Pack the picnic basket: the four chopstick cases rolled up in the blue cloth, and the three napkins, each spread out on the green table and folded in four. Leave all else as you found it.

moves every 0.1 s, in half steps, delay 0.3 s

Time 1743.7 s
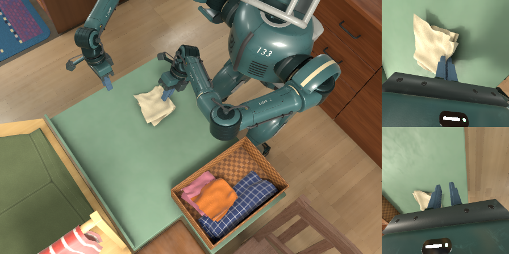C565 R439786422516597480442526577020e459730502 L488800418463588472571547553002e534736365

L498496499
L497490498501500498500
L495480494504500495500
L495470489505500494500
L493462485505500494500
L493460482506500492500
L494458481507500490500
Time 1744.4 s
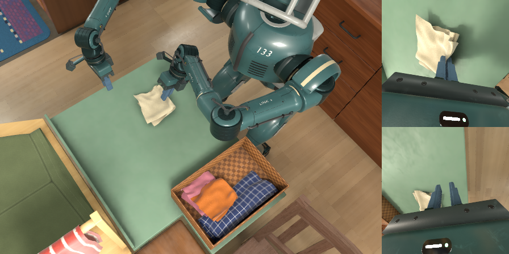C565 R439786422516597480442526577020e459730502 L487798417464589473571545554002e534735364

L494458478507500490500
L495460476506500492500
L493462475506500492500
L495460474507500490500
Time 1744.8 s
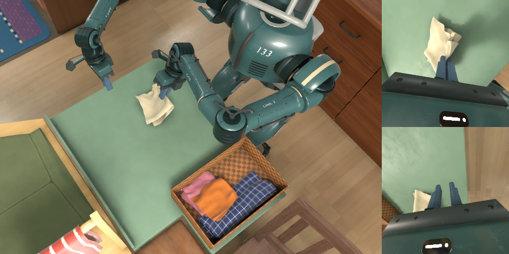C565 R439786422516597480442526577020e459730502 L486789414470593478574537556002e537731360

L497460473507500490500
L498462472506500492500
L501464471506500492500e515480483
L506464472503500492500
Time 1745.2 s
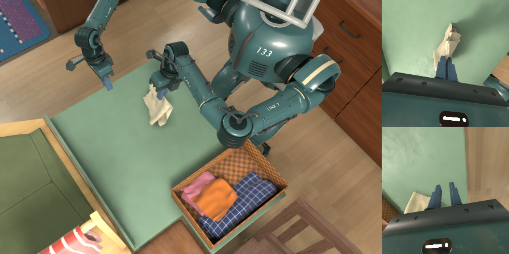C565 R439786422516597480442526577020e459730502 L485780408476596483576529557002e539729356

L511464471503500492500
L515466469505500494500
L517466470504500495500
L520468470504500495500
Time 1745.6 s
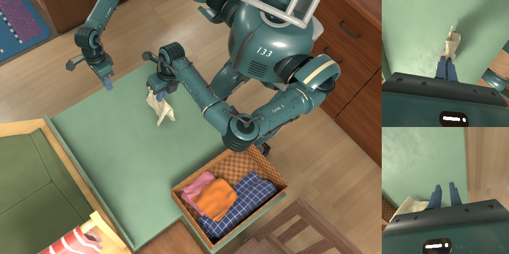C565 R439786422516597480442526577020e459730502 L486772402482598487578522558002e543725352

L520470470504500495500
L522472467504500495500
L522472467504500495500
L523474465
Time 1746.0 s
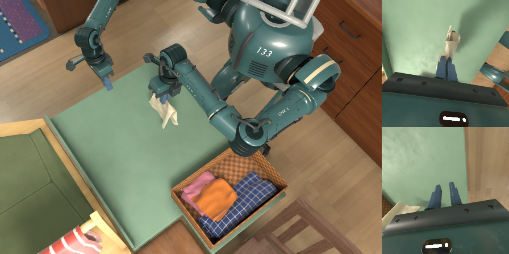C565 R439786422516597480442526577020e459730502 L489765396486598490579517559002e547723347

L523474465501500496500
L523476465501500496500
L523478465502500497500e533478479
L524482463502498497500e537470480
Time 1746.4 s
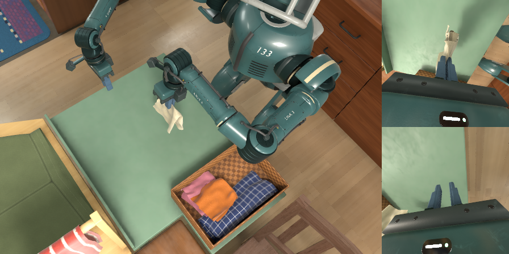C565 R439786422516597480442526577020e459730502 L494759389489599492579514559002e553721342

L526482462502500497500e538478478
L527484463502500497500
L528488461
L528492461
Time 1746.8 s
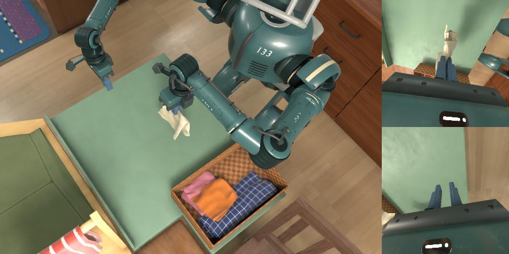C565 R439785422516597480442526577020e459730502 L500754381491599493579511560002e560717337

L528494461
L528496461e541492481
L530496462e547482483
L532496464e547488483
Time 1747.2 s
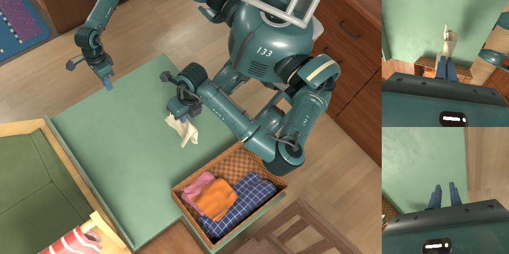C565 R439786422516597480442526577020e459730502 L506751373492600495580509560002e568716332

L533498465
L533498465
L535498466
L535498466
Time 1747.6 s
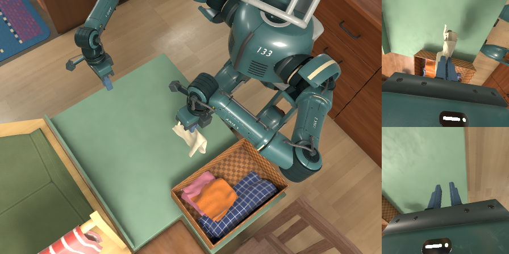C565 R439785422516597480442526577020e459730502 L513750365492600495580509560002e577715328

L535498466
L535498466
L536498467
L535498466
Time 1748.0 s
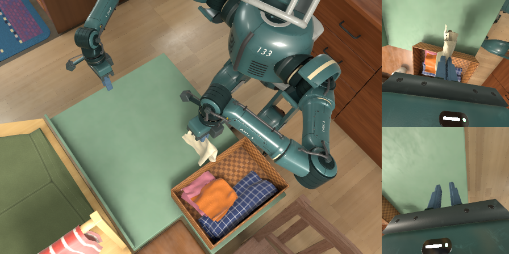C565 R439786422516597480442526577020e459730502 L520750357493600495580509560002e587717324

L535500466
L535502466
L535504466e545508496
L535508466e544508498
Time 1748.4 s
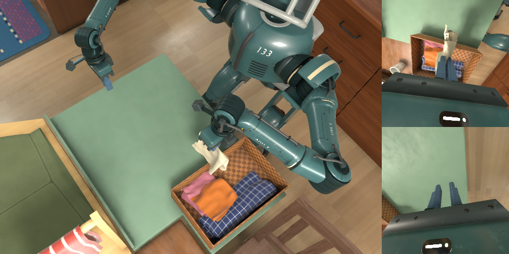C565 R439786422516597480442526577020e459730502 L528749350493600495580509560002e596719322

L534510468e541514498
L530512472e538514498
L525512476
L517510483
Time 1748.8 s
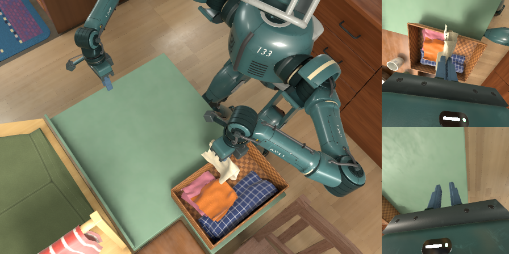C565 R439786422516597480442526577020e459730502 L536750343493600495580509560002e606721321

L511506488
hold
hold
L500500500
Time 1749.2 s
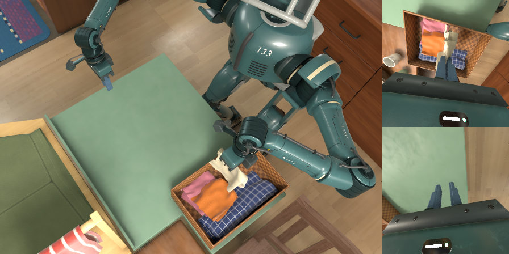C565 R439785422516597480442526577020e459730502 L542753338493600495579509560002e613724321

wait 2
L500502500499500502500
L500506497498500503500
L501512496494500508500
L500518493491500513500
R500500500 L502524491487500518500
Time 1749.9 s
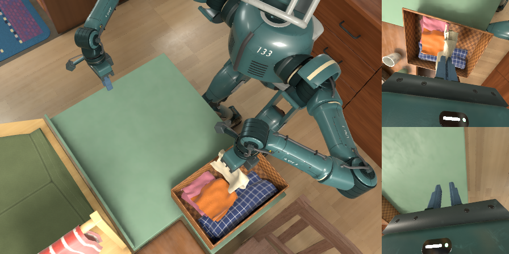C565 R439786422516597480442526577020e459730502 L542753337492600494579510560002e614725321

L503530492486500519500
L502532497487500518500
L503532500489500515500
L505530504491500513500
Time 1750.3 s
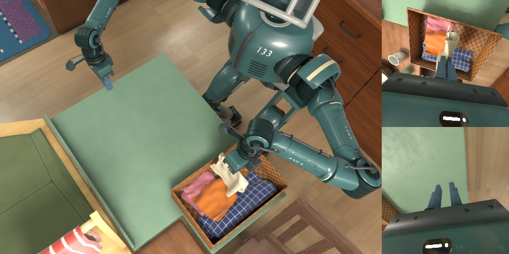C565 R439786422516597480442526577020e459730502 L542757335483598487578521559002e619727322

L510530507493502512500
L513530509
L514530508498500503500
L515530511500500500500
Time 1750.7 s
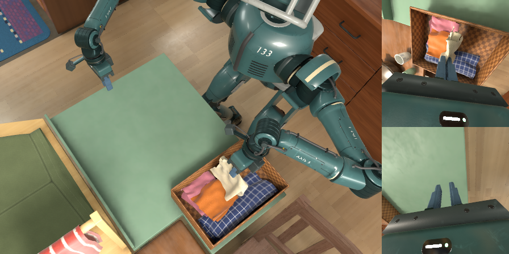C565 R439786422516597480442526577020e459730502 L543764335472594479575535557002e627731323

L518528513502500497500
L519522511504500495500
L519520511505500494500
L515514511505500494500
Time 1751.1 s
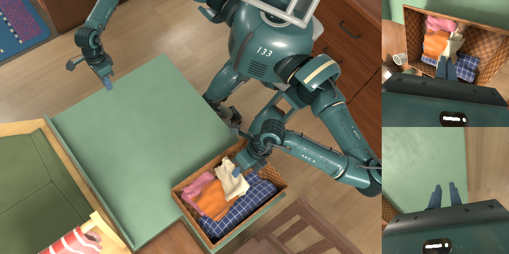C565 R439786422516597480442526577020e459730502 L546771337469592477574539555002e632734325

L510510507504500495500
hold
L502502501
hold
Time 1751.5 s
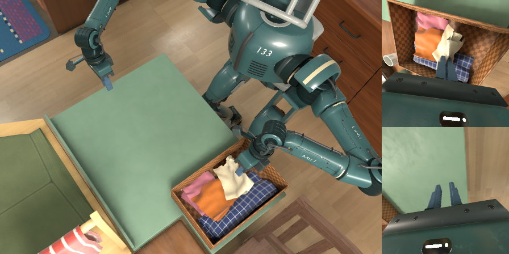C565 R439786422516597480442526577020e459730502 L549775340473594480575534557002e634735325

hold
hold
hold
hold
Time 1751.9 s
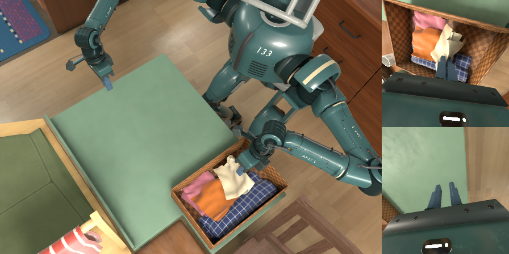C565 R439786422516597480442526577020e459730502 L550776340474595481576533557002e634735325

L498496499501500498500
L497490498502500497500
L495480496502500494500
L494472495503500492500
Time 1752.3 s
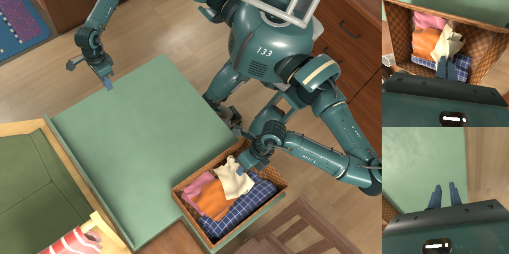C565 R439786422516597480442526577020e459730502 L550776340474595481576533557002e634735325

L492464494506500492500
L492460494507500490500
L494458498508500489500e470478493
L497456500509498487500e469474495
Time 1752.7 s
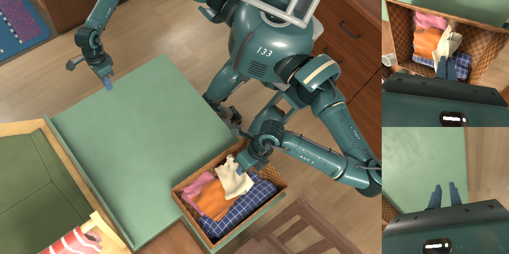C565 R439786422516597480442526577020e459730502 L549772340477596483577528557002e631734324

L499456502508496489500
L498456503508496489500
L496458505508494489500
L496460509508488489500
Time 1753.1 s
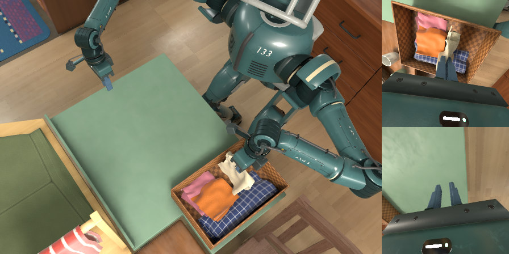C565 R439786422516597480442525577020e459730502 L548763339485598489578518559002e624729322

L497472515509482492500
L494482518508476493500
L495490521504474495500
L495496524502472497500
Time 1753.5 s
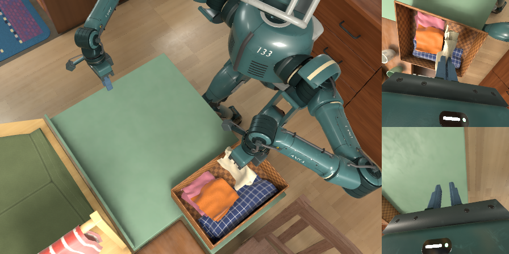C565 R439786422516597480442525577020e459730502 L547753340494600495576508565002e617725322

L496498522504472498500
L495498521504472498500
L493498522501472498500
L495498524501472498500
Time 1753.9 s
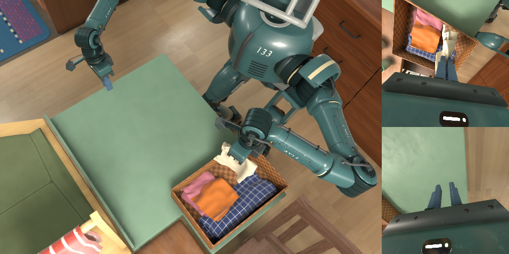C565 R439786422516597480442526577020e459730502 L546751345498600498562503578002e613723321

L496498522501472498500e490486503
L495500521501472498500e490484503
L493500522501472498500
L493500522500472500500
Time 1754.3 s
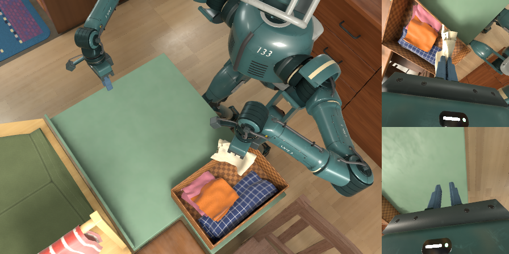C565 R439786422516597480442526577020e459730502 L545750350500600499544501590002e610721321

L495498521500470500500
L495498521502472501500
L493500522502472501500
L493502522500472500500
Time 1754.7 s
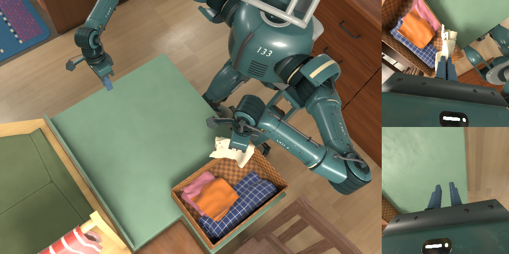C565 R439786422516597480442526577020e459730502 L544750354500600500524500597002e607718322

L493502522500472500500
L495502521501472498500
L495502521501472498500
L493504522500472500500
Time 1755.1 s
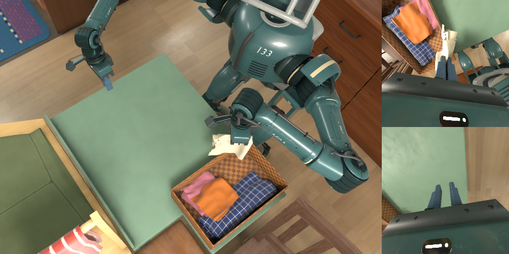C565 R439786422516597480442526577020e459730502 L542750359500600500503500600002e604716322

L493504522500472500500
L495504521500472500500
L493506522500470500500e488484506
L492506521500470500500e487484508
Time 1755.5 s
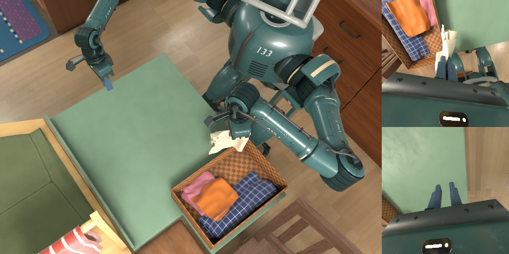C565 R439786422516597480442526577020e459730502 L541751364500600500482500598002e601714323

L493508520500472500500e484488508
L491512518500472500500
L493520517500476500500
L492530514500480500500
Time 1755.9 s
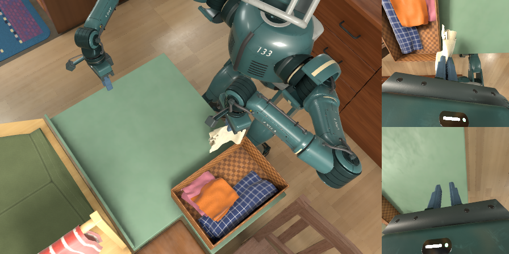C565 R439786422516597480442526577020e459730502 L539752369500600500461500592002e598711324

L494534508500484500500
L496532505500490500500
L499524504502494501500
L499514502
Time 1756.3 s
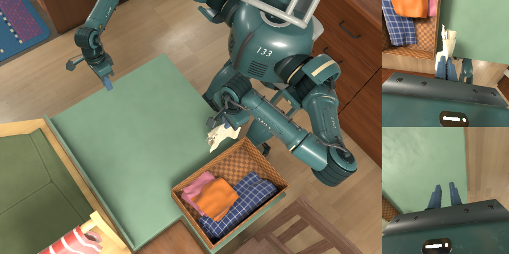C565 R439786422516597480442526577020e459730502 L538756372500600500444500583002e595711325

L500506500500498500500
hold
hold
hold
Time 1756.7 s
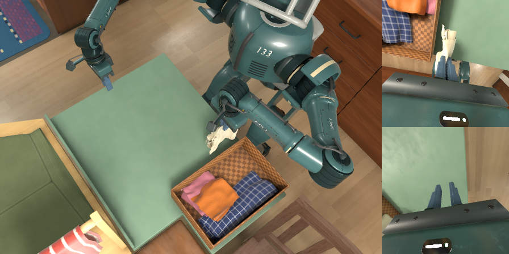C565 R439786422516597480442526577020e459730502 L537761373500600500440500580002e594713324

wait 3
L500500497
L502500494
L507502488502500501500
L511502481503500502500
L515502476505500504500
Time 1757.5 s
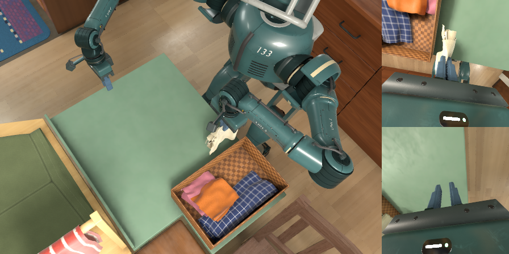C565 R439786422516597480442526577020e459730502 L537762373500600500440500580002e594713324

L516504475505500504500
L516506475505500504500
L516506475506500505500
L516504475506500505500
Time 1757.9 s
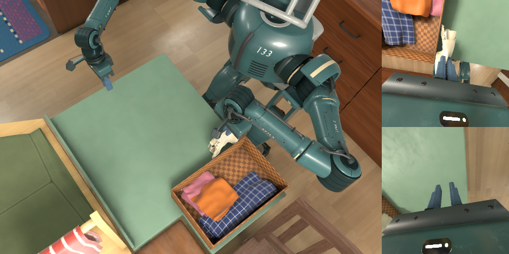C565 R439786422516597480442526577020e459730502 L540762368498600503440496580002e600715323

L518504476506500505500
L517506477508500506500
L517508477510498507500
L517506477510498507500
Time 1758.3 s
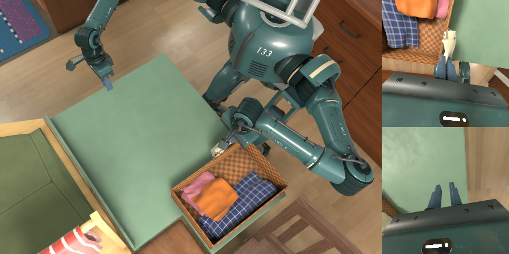C565 R439786422516597480442526577020e459730502 L543763363494600508440491580002e609720322

L517506477511500508500
L517508477511500508500
L517510477511500508500
L515514479511500508500
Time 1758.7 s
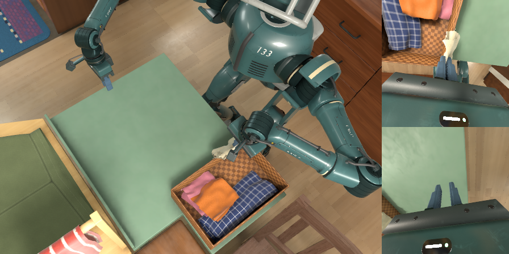C565 R439786422516597480442526577020e459730502 L547765358489598515441482578002e620725322

L514516481510500507500
L513518482510500507500
L513520482510500507500
L511520485508498506500
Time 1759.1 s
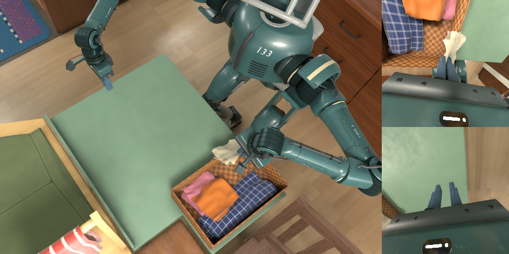C565 R439786422516597480442526577020e459730502 L551767353483596523442471576002e630730324

L508518489506498505500
L506514492505500504500
L504508495
L501504498502500501500
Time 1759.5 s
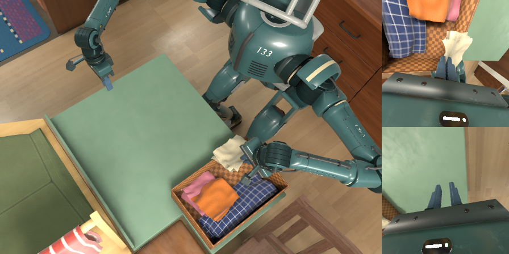C565 R439786422516597480442526577020e459730502 L553772350478593529444463574002e638734327

hold
L500500500
hold
hold
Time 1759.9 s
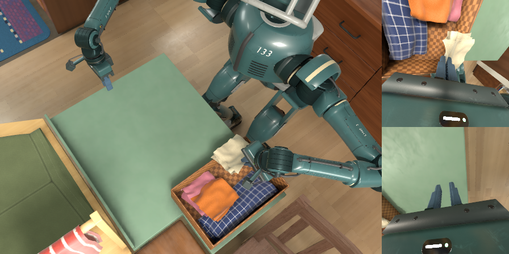C565 R439786422516597480442526577020e459730502 L554773349477592531444461573002e640735328

L500502500
L501504498
L501508498502500501500
L502510497
L504510498502500501500
L504510498502500501500
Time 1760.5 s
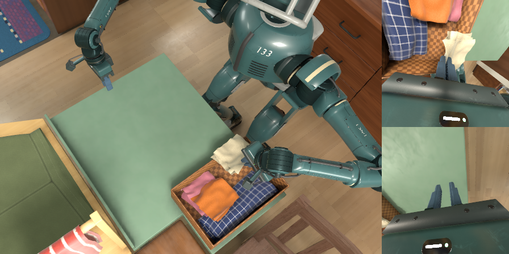C565 R439786422516597480442526577020e459730502 L554774349477592531444461573002e641735328

L502510497502500501500
L502510497
L502510497502500501500
L505510496
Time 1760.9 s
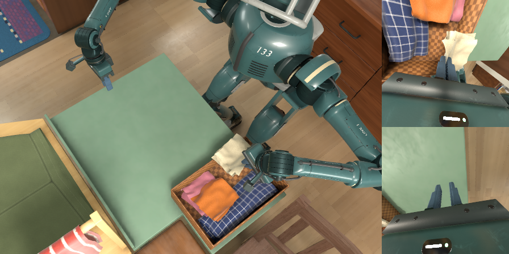C565 R439786422516597480442526577020e459730502 L555776348476591533445459573002e642736329

L505512496
L502512497
L502510497
L502508497
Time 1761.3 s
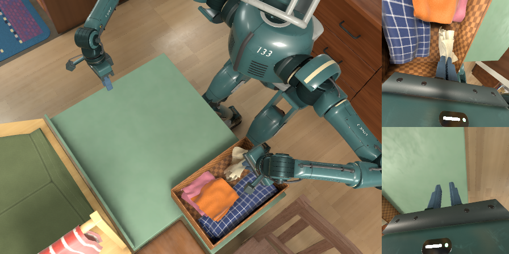C565 R439786422516597480442526577020e459730502 L555778348475591533445458573002e643737330

L504510495
L504510495502500501500
L505510496
L505510496
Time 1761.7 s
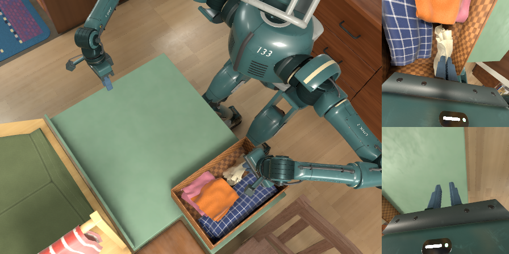C565 R439786422516597480442526577020e459730502 L556781347475591533445459573002e644737330

L502510497
L502510497
L504510495497500500500
L504510495
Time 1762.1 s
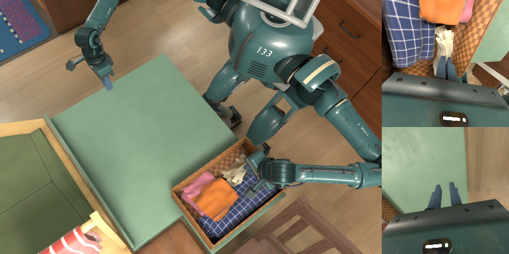C565 R439786422516597480442526577020e459730502 L557783346475591534445458572002e645738331

L505510496
L505510496
L505510494500500497500
L505510494
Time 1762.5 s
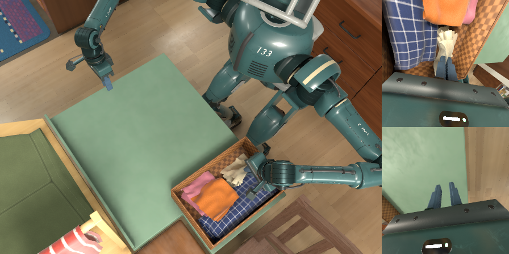C565 R439786422516597480442526577020e459730502 L558785345475591533446459573002e646738331

L504510495498500499500
L505508494496500499500
L505508494
L505508494498500499500
